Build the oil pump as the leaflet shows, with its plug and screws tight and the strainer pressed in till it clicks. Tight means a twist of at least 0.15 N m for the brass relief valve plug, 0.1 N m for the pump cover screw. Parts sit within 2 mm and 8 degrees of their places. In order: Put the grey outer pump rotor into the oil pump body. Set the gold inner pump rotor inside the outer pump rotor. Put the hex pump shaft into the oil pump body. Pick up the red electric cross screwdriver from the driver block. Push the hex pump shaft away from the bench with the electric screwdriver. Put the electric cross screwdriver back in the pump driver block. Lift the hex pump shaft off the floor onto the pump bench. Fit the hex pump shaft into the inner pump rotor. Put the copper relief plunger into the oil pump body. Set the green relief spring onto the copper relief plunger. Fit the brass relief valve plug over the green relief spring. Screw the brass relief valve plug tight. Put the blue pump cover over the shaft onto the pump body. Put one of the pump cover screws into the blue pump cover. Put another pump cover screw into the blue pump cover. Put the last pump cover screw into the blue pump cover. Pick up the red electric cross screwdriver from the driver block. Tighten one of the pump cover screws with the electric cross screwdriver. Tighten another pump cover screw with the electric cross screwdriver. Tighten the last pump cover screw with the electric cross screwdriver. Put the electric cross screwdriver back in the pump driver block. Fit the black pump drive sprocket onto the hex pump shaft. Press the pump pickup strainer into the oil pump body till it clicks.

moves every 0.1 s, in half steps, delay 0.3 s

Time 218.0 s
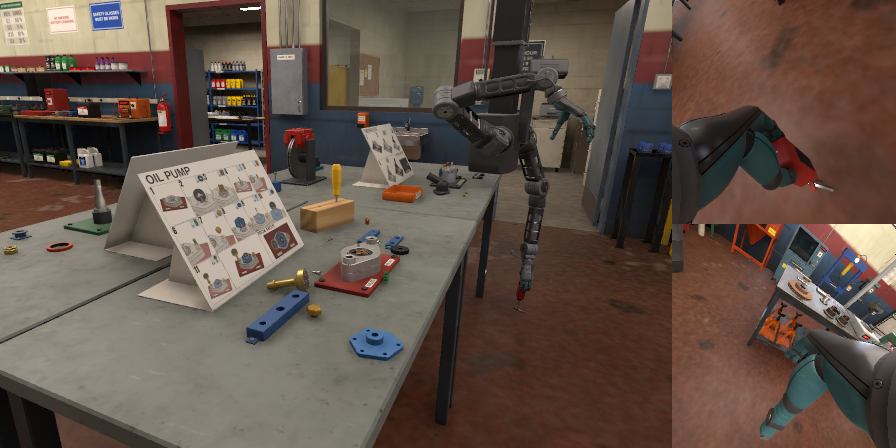C517 R708534637500600501581500441096t515488623i521606624m504606625r487607622e606506685 L768760815509594532527467591035t514479624i520429625m503428625r487436621e777618833

L552498538e508498488
L540498542e502500504
L526500548e496502516
L518500548e496502520
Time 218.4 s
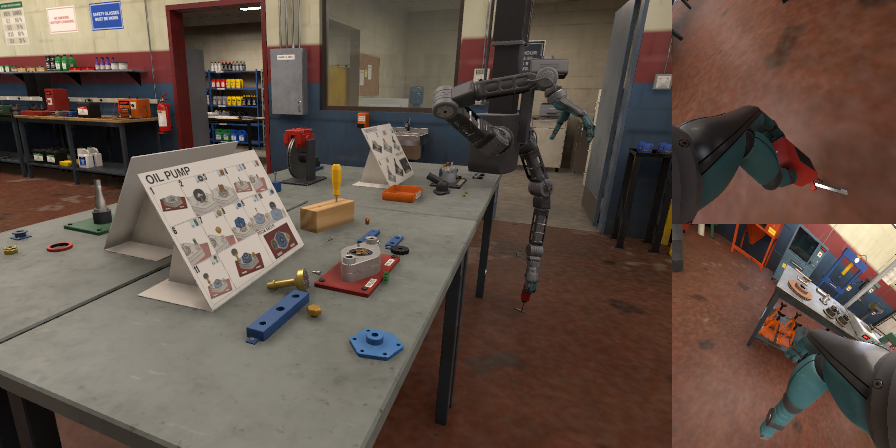C517 R708534637500600500581500441096t515488623i521606624m504606625r487607622e606506685 L774760811509594532527467590035t514479624i520429625m503428625r487436621e779618826

L512500552e492502526
L502498550e492502530
L486500524e494500526
L472500492e498498518
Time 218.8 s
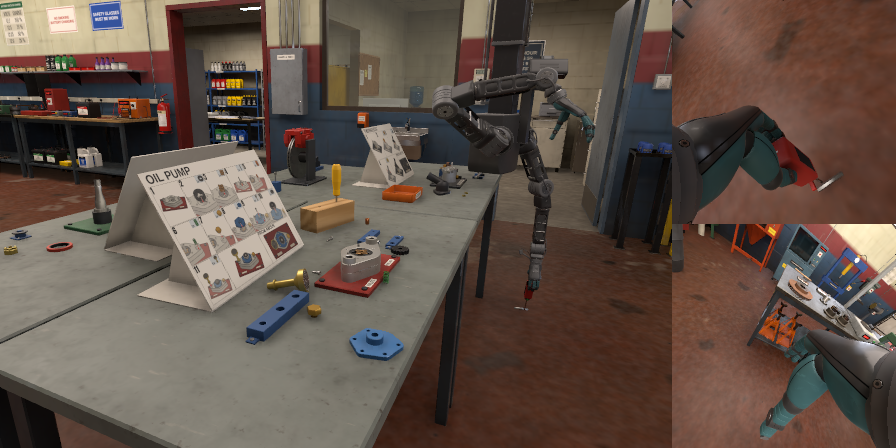C517 R707534637500600501581500441096t515488623i521606624m504606625r487607622e606506685 L780760818509594532527467590035t514479624i520429625m503428625r487436621e779618828

L460500472e500500518
L458498480
L464498512
L474498542
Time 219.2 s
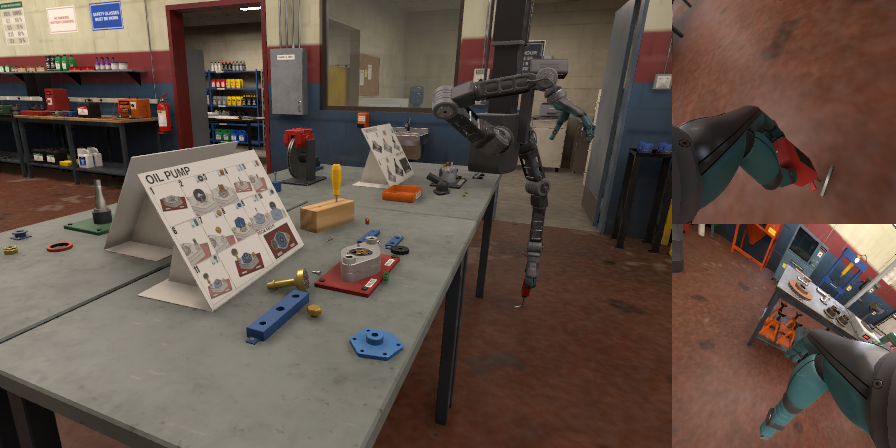C517 R708534638500600501581500442096t515488623i521606624m504606625r487607622e606506685 L778760825509594532527467590035t514479624i520429625m503428625r487436621e777618833

L486498558
L494498552
L502498532
hold
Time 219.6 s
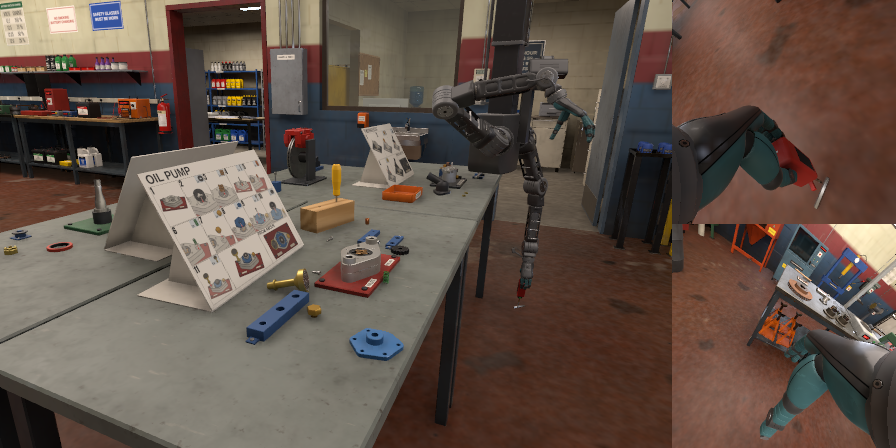C517 R707534637500600501581500441096t515488623i521606624m504606625r487607622e606506685 L771760826509594532527467590036t514479624i520429625m503428625r487436621e776617838

hold
L500500498
hold
hold
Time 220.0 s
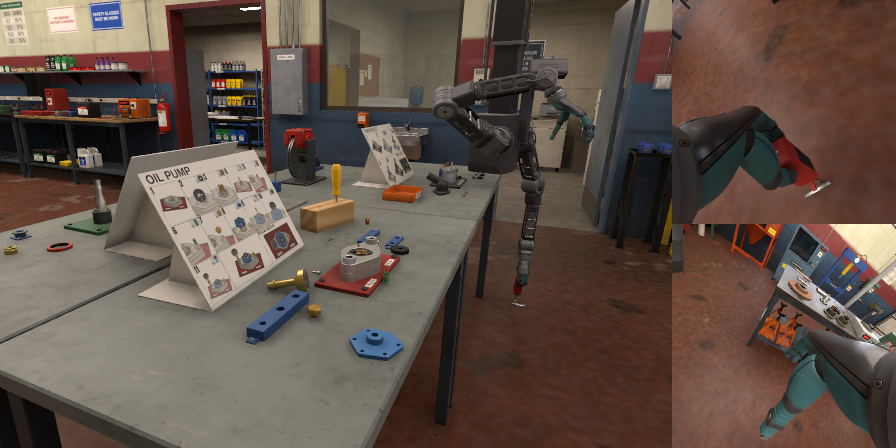C517 R708534637500600501581500441096t515488623i521606624m504606625r487607622e606506685 L770760833509594532527467590036t514479624i520429625m503428625r487436621e775617841

R500498500 L500496500
R500490500e500492500 L500490500e502490500
R500480500e500480500 L500480500e502478498
R500468500e500466500 L502466500e500466498
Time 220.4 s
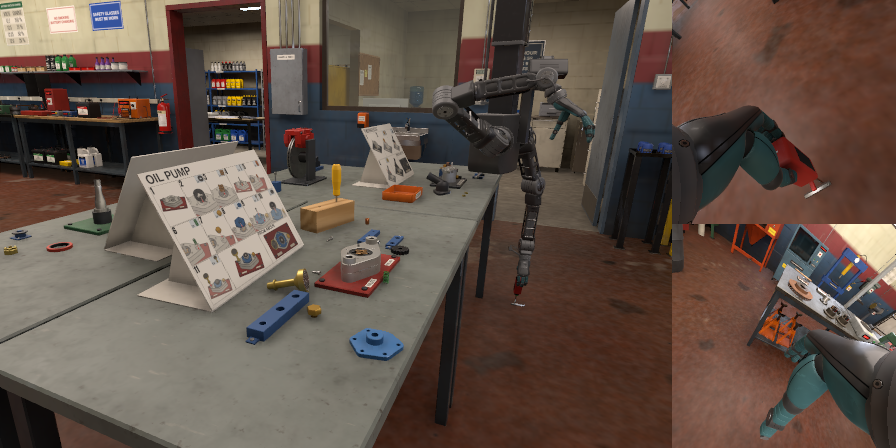C517 R708534637500600501581500441096t515488623i521606624m504606625r487607622e606506685 L770760833509594532527467590035t514479624i520429625m503428625r487436621e775617841

R500458500e500458500 L502456498e502456504
R502448500e502454498 L500446502e508446514
R502446500e502454498 L500444502e510444516
R500448500e502454500 L502446502e508446514
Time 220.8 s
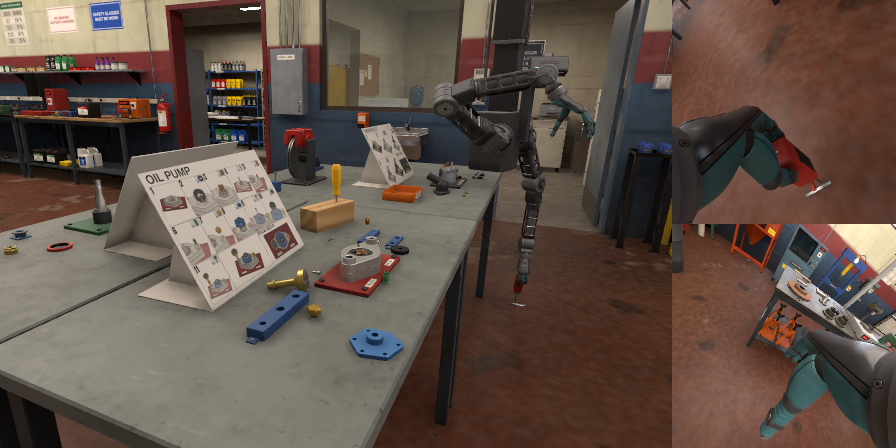C517 R707530637500600501581500441096t515488623i521606624m504606625r487607622e606502685 L770757833509594532527467590035t514479624i520429625m503428625r487436621e775614841

R500452500e500454500 L502450500e504452506
R500454500e500454500 L500454500e502454502
R500458500e500456500 L500456500e500456498
R500458502e500456500 L500456500e500456500
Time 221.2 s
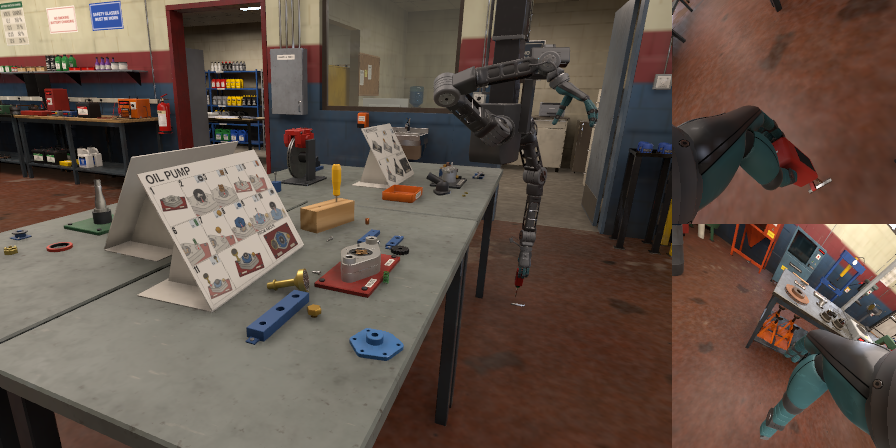C517 R708519637500600500581500442096t515488623i521606624m504606625r487607622e606493685 L770746833509594532527467590036t514479624i520429625m503428625r487436621e776603843

R500460502e500456500 L500456500e498456498
R500456500e500454500 L500456500e498456498
R500456500e500454500 L500454500e500454500
R500454500e500454500 L500452500e502454502
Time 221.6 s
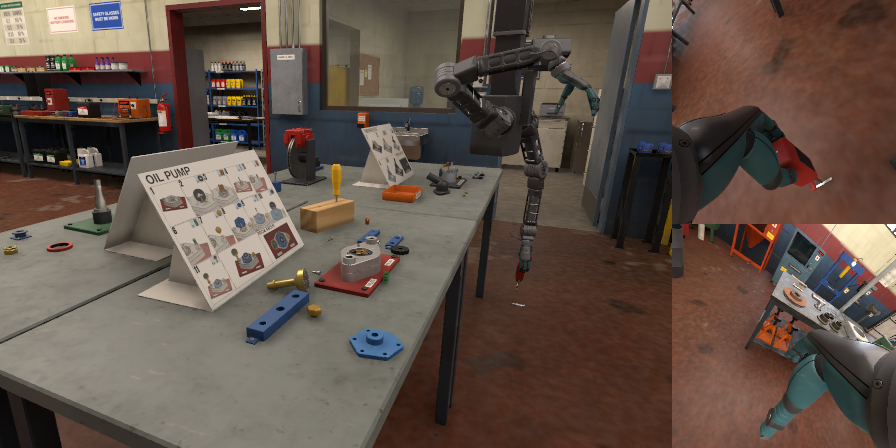C517 R707510637500600501581500441096t515488623i521606624m504606625r487607622e606484685 L770737833509594532527467590036t514479624i520429625m503428625r487436621e776594843

R500452500e500454500 L502450500e504450504
R500454500e500454500 L502454500e500454502
R502456500e500456500 L502454500e500454502
R500456500e500456500 L500454500e500454502
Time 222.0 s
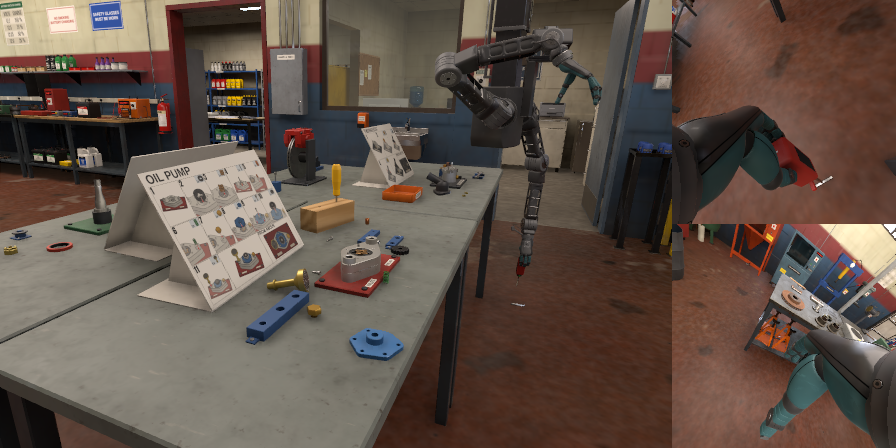C517 R707502637500600500581500441096t515488623i521606624m504606625r487607622e606475685 L770728833509594532527467590036t514479624i520429625m503428625r487436621e776585843

R500456500e500454500 L500454500e502454500
R500456500e500456500 L500456500e500456498
R500462500e500456500 L500462500e496460492
R500472500e498460502 L500470500e488470482
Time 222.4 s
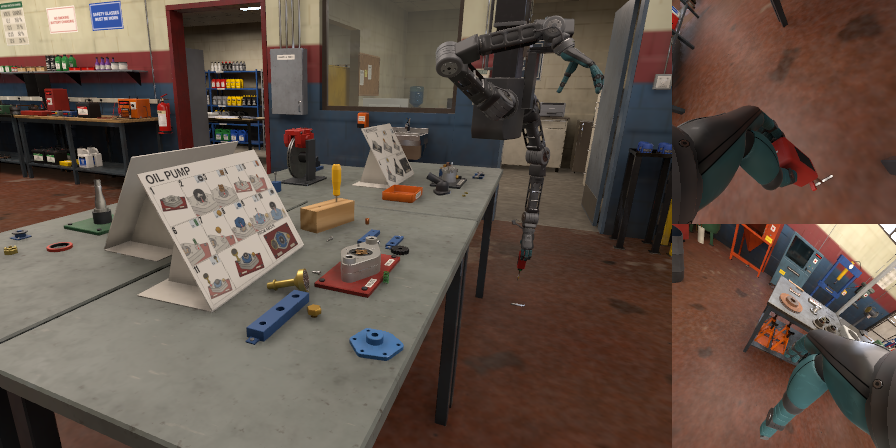C517 R708492637500600501581500441096t515488623i521606624m504606625r487607622e606466685 L770719833509594532527467590036t514479624i520429625m503428625r487436621e776576844

R500484500e498474502 L500482500e488484484
Le496494494
hold
hold
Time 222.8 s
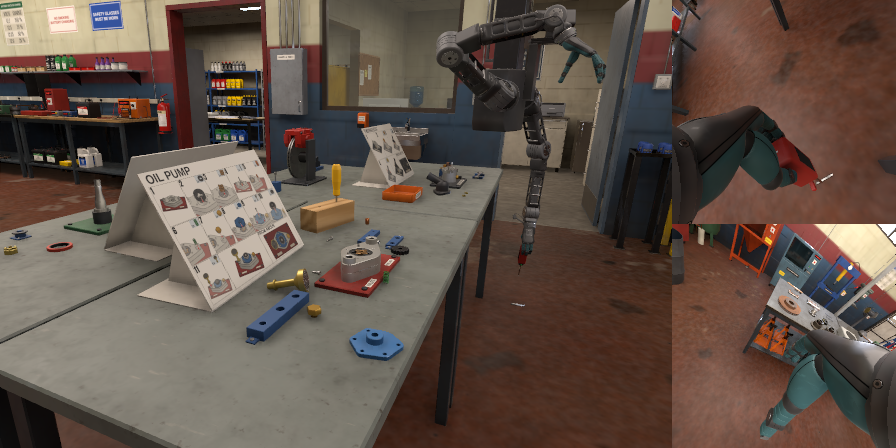C517 R707485637500600501581500441096t515488623i521606624m504606625r487607622e606457685 L770712833509594532527467590036t514479624i520429625m503428625r487436621e775568842

hold
hold
hold
B499505500
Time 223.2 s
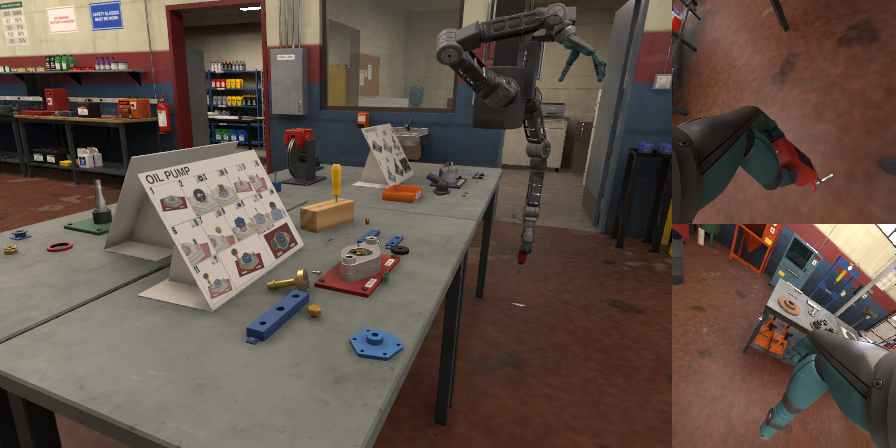C517 R707484637500600501581500441096t515488623i521606624m504606625r487607622e606456685 L770710833509594532527467590036t514479624i520429625m503428625r487436621e774567840

B498514501
B495526502
Lm501515494 B493537504
B491548504
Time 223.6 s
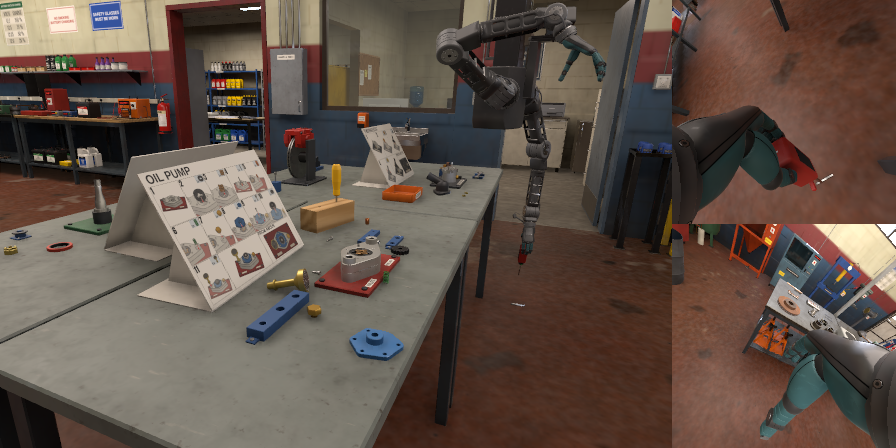C517 R708484638500600500581500441096t515488623i521606624m504606625r487607622e606456685 L770711833509594532527467591036t514479624i520429625m503428625r487436621e775567841

B490556505
B489562505
B488567506
B487570506
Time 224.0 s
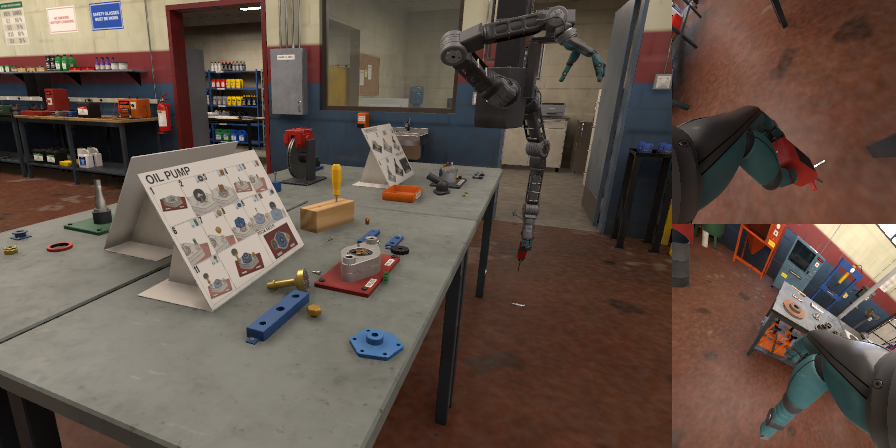C517 R714484650500600501582500442096t515488623i521606624m504606625r487607622e613456697 L775710846509594532526467591035t514479624i520429625m504428625r487436621e780567854

B488571507
B489570507
B489567506
B490562505
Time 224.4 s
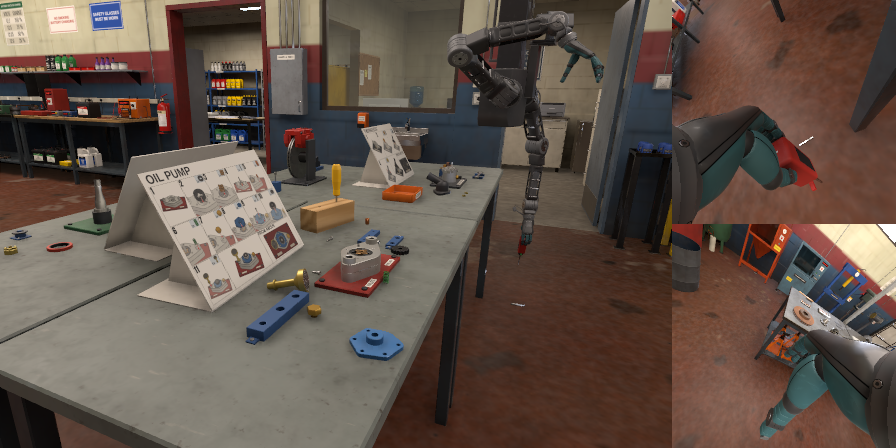C517 R729484678500600501583500444096t515488623i521606624m504606625r487607622e625456720 L786710875508594532524467591035t514479624i520429625m504428625r487436621e790567880

B492555504
B494546504
B495535503
B496524503
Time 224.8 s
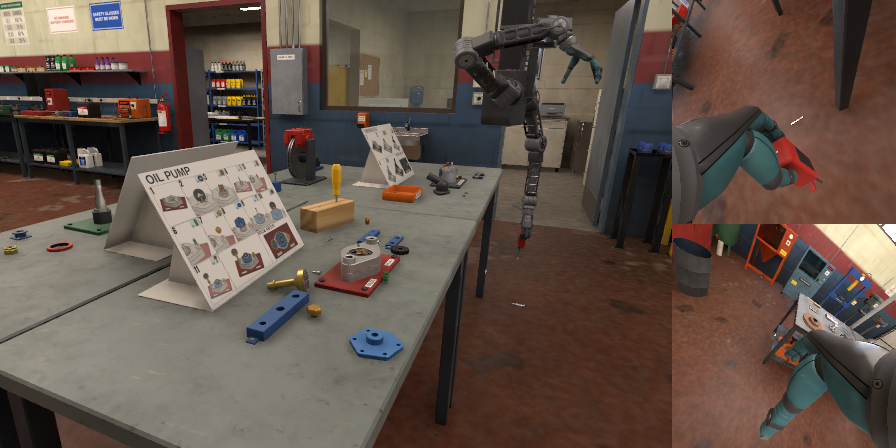C517 R743484703500600501584500445096t515488623i521606624m504606625r487607622e638456744 L797710902508594533523467591035t514479624i520429625m504428625r487436621e800567906

B498513501
B499507503
B499509510
B497519522
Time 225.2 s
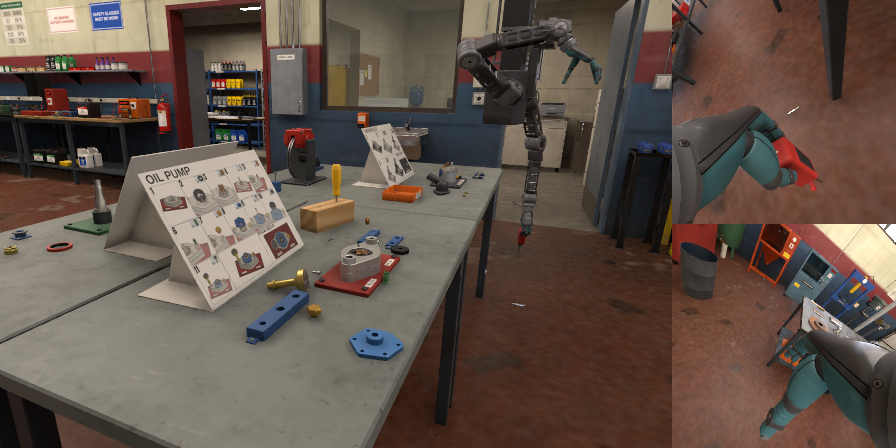C517 R749484716500600501584500446096t515488623i521606624m504606625r487607622e645456757 L802710915508594532522467592035t514479624i520429625m504428625r487436621e806567921

B496531534
B496542544
B496550553
B497558560
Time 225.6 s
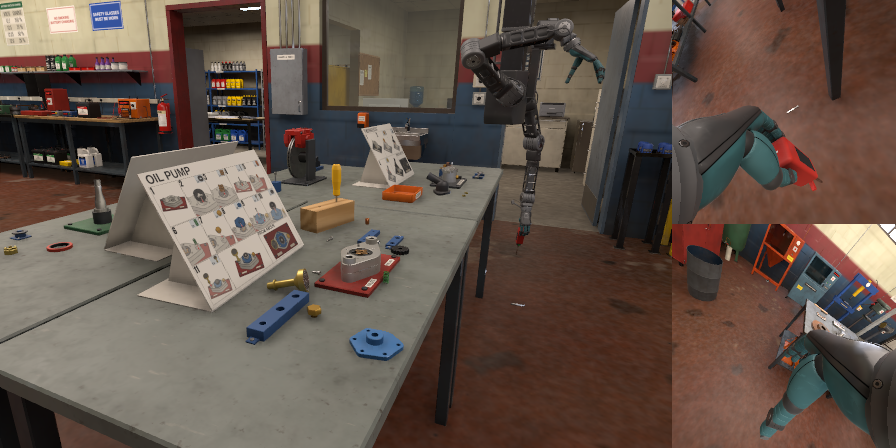C517 R754483718500600500585500448096t515488623i521606624m504606625r487607622e650456759 L801711917507594532520467592035t514479624i520429625m504428625r487436621e806567927

B499564567
B502570572
B505572575
B510573576
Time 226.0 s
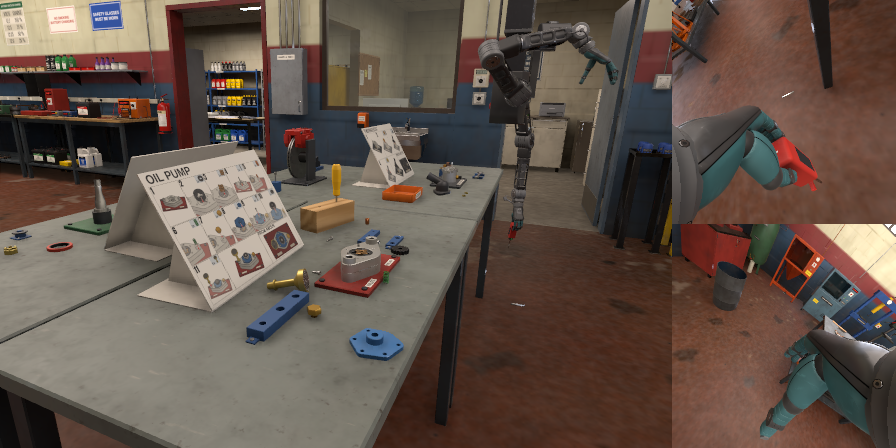C517 R785484744500600500593500463096t515488623i521606624m504606625r487607622e672456765 L799710949501594533504467594035t514479624i520429625m504428625r487436621e803567954

B514571575
B517568573
B518563568
B519556563
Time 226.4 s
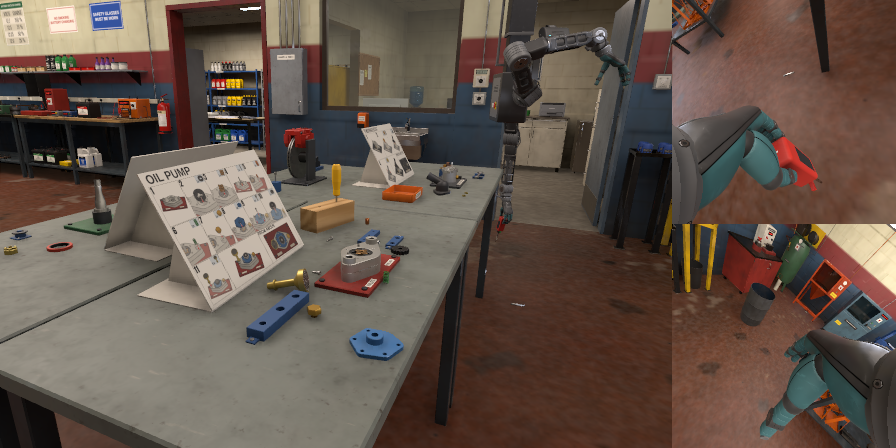C517 R824484783500600501599500483096t515488623i521606624m504606625r487607622e707456780 L794710987494594533485467593035t514479624i520429625m504428625r487436621e796567991

B520548555
B519539547
B515530536
B511521525
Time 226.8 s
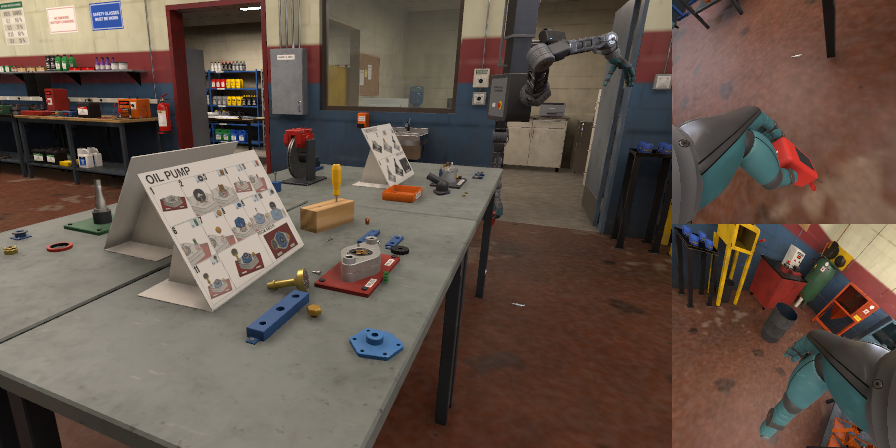C517 R852484818500600500600500499096t515488623i521606624m504606625r487607622e742456798 L789710999489594532469467589035t514479624i520429625m504428625r487436621e788567999

B506511514
hold
hold
hold
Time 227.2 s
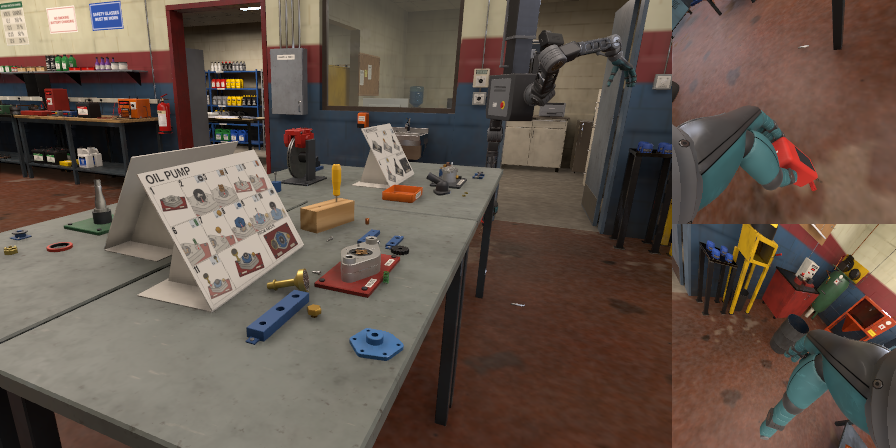C517 R870484843500600500599500511096t515488623i521606624m504606625r487607622e761456810 L785710999485594530459467585035t514479624i520429625m504428625r487436621e784567999

hold
hold
hold
hold
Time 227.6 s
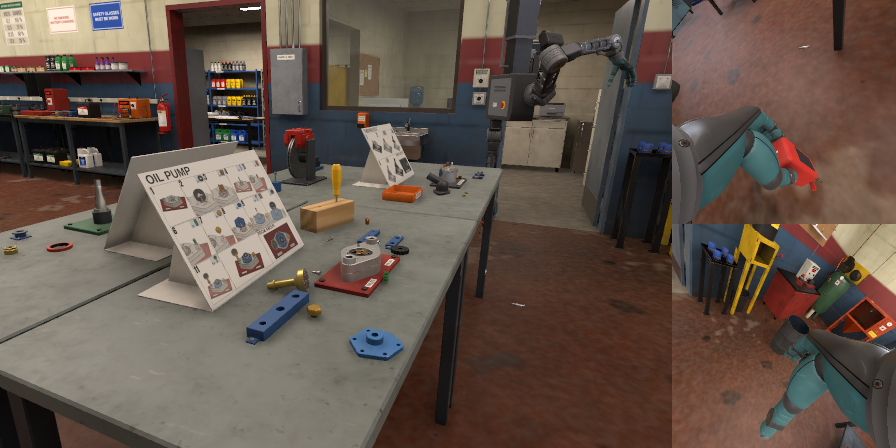C517 R870484843500600500599500511096t515488623i521606624m504606625r487607622e763456810 L784710999485594530459467585035t514479624i520429625m504428625r487436621e783567999

hold
L502498500500498500500
L508496496500496500500
L518494490500492500500
L528492484498488498500
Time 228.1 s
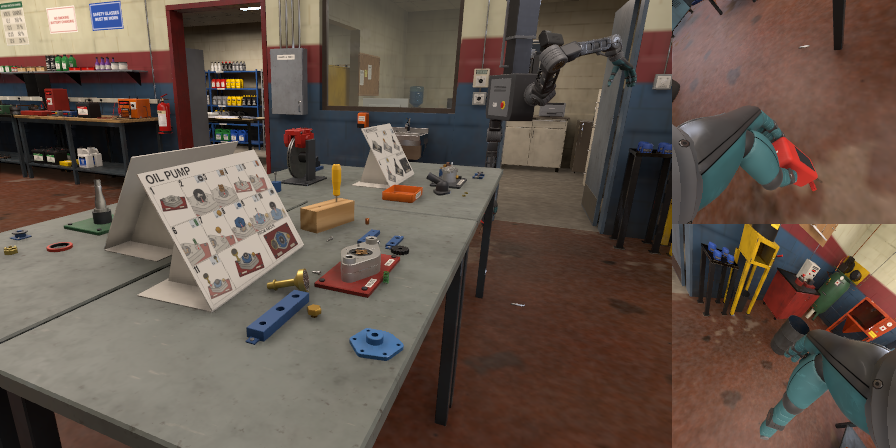C517 R870484843500600501599500511096t515488623i521606624m504606625r487607622e763456810 L785710999485594530459467585035t514479624i520429625m504428625r487436621e783567999

L538490480498484498500
L542486478496482498500
L548484476496480498500
L552480476496480498500
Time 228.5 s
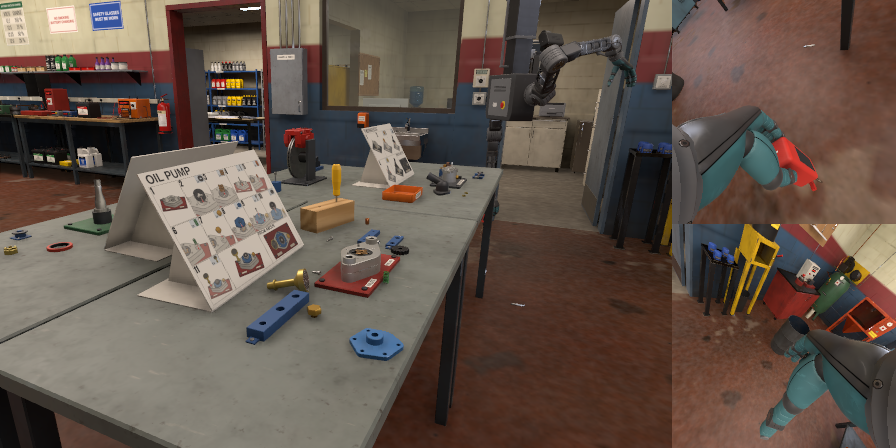C517 R870484844500600501599500511096t515488623i521606624m504606625r487607622e763456810 L788709999484595529454467583035t514479624i520429625m504428625r487436621e783567999

L554478472498480498500
L556476474498480498500
L560472472496482498500
L572464470496480496500e482496514
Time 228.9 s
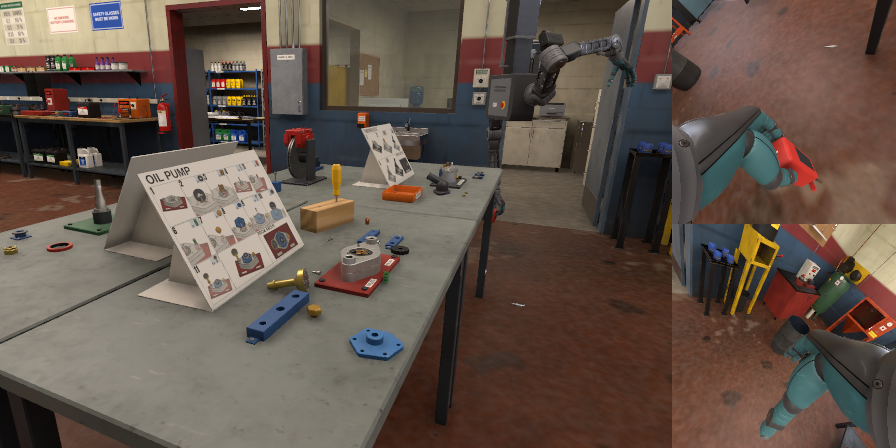C517 R870484844500600501599500511096t515488623i521606624m504606625r487607622e763456810 L797707999482595524443470577035t514479624i520429625m504428625r487436621e784565999

L594450462496476494500e484492514
L620430458496470494500e498486520
L648404454494468492500e520476528
L670376452494470492500e536468534
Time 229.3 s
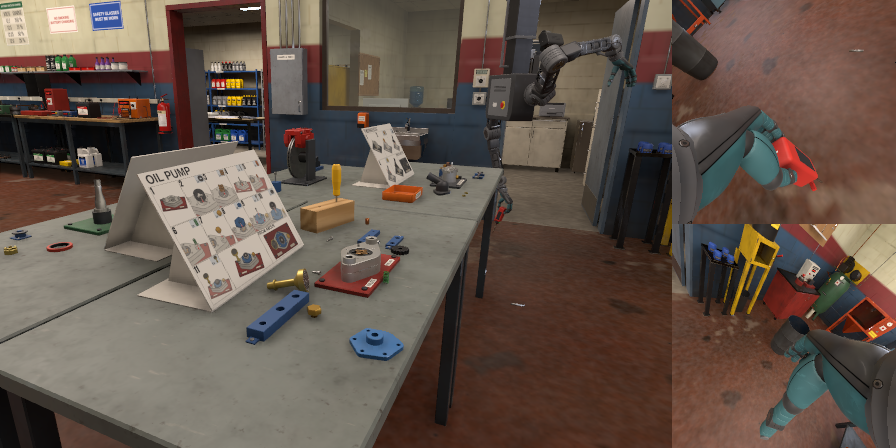C517 R870484844500600501599500511096t515488623i521606624m504606625r487607622e763456810 L809701999480596519433473569035t514479624i520429625m504428625r487436621e781563999

L674350456496472490500e546460536
L672326462496474490500t505461485m501515495
L664304472494478490500
L654282480494482492500e540448536
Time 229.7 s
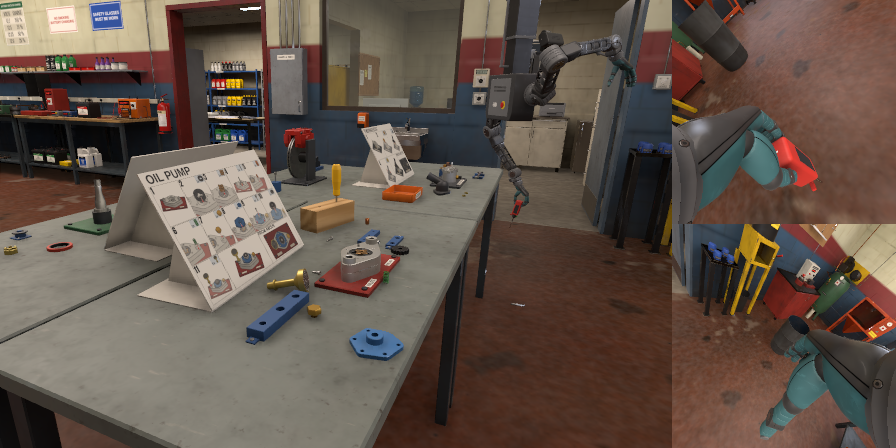C517 R870484843500600501599500511096t515488623i521606624m504606625r487607622e763456810 L836683999482598512419478554035t514479624i520429625m504428625r487436621e784559999

L638262488494486490500e534446536
L614248496496488490500e528446534
L586244506496492490500e522446532
L558256512496494492500e516448528
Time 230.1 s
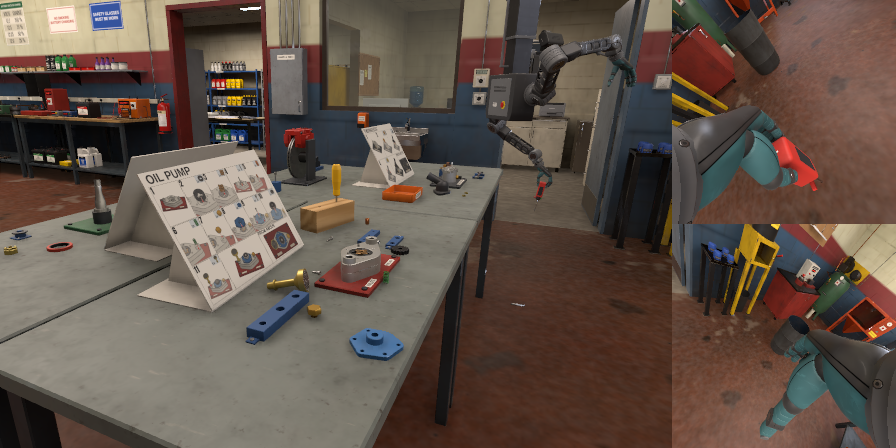C517 R870484844500600501599500511096t515488623i521606624m504606625r487607622e763456810 L870645999487599506410485541035t515479624i520429625m504428625r487436621e793549999

L532280514496494492500e510454524
L510308516498496494500e506460522
L496338516498496494500e502466518
L488364516498496494500e500470516
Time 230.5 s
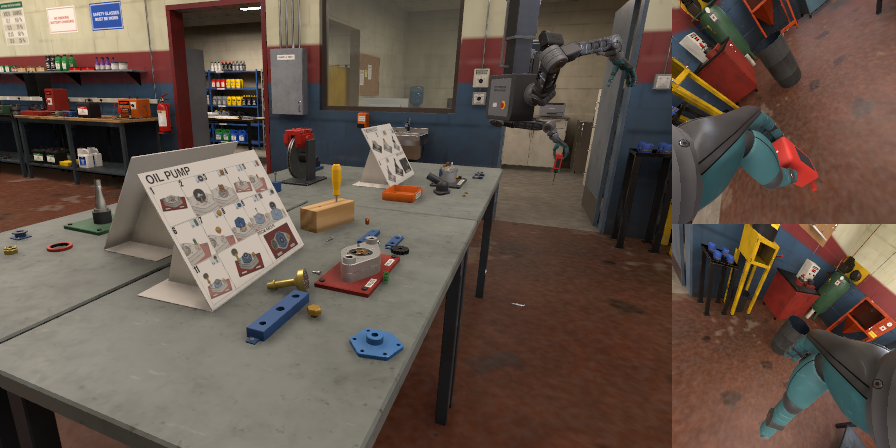C517 R870484844500600501599500511096t515488623i521606624m504606625r487607622e763456810 L889595999493600503407493535035t515479624i520429625m504428625r487436621e797538999

L484390512498496496500e498476512
L484414510498496498500e498482510
L486436508498498498500e500486506
L490458506
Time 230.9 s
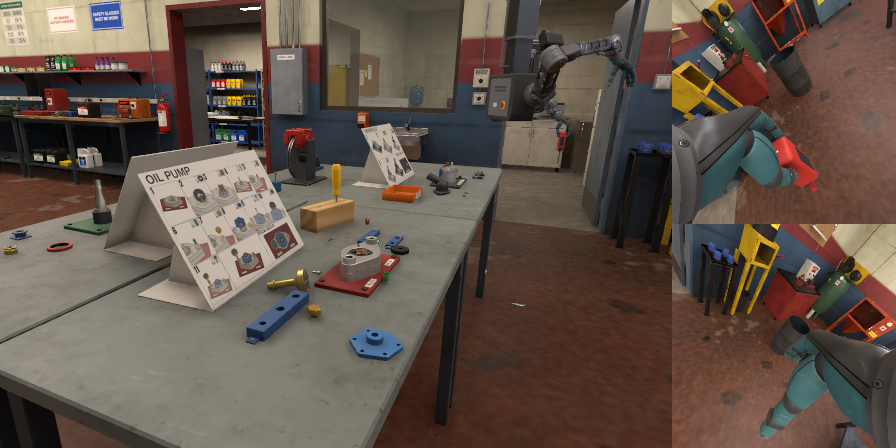C517 R870484844500600501599500511096t515488623i521606624m504606625r487607622e763456810 L889561999498600501405498532035t515479624i520429625m504428625r487436621e797531999

L494478504
hold
hold
hold
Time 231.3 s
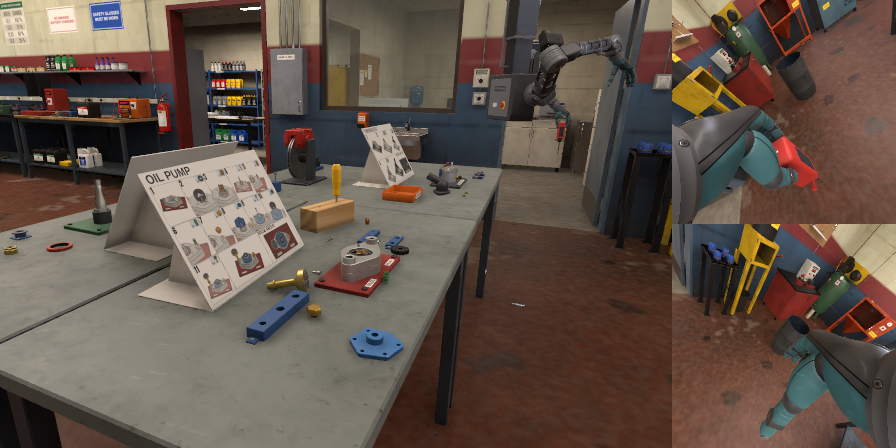C517 R870484844500600501599500511096t515488623i521606624m504606625r487607622e763456810 L886547999500600500405500531035t515479624i520429625m504428625r487436621e797528999

hold
L502496498
hold
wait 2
Re504506494
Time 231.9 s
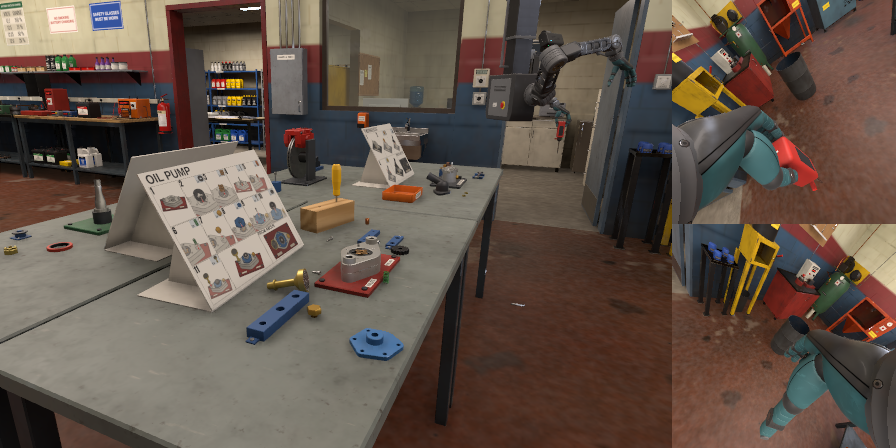C517 R870484844500600501599500511096t515488623i521606624m504606625r487607622e763456810 L886546999500600500405500531035t515479624i520429625m504428625r487436621e797528999

Re514528478
Re528548464 Lt503461485r500499500
R500500500e536562458
Re540562462
